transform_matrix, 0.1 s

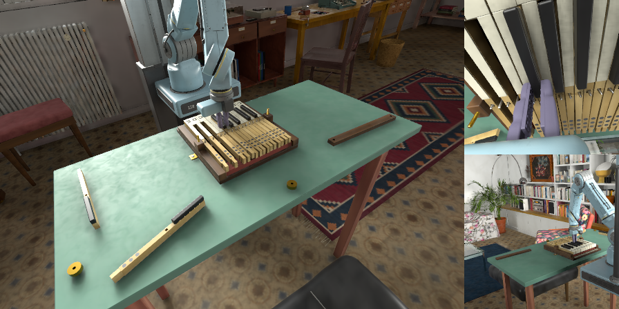R 491 -53 70, -1 -1 -100, 1 100 -1, 10. Base. Camera 1089 -362 479, -68 37 -63, 53 85 -8
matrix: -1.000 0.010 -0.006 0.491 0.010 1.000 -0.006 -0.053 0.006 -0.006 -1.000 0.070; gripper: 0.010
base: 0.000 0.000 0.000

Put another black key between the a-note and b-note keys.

matrix: -1.000 0.010 -0.004 0.491 0.010 1.000 -0.007 -0.054 0.004 -0.007 -1.000 0.067; gripper: 0.000
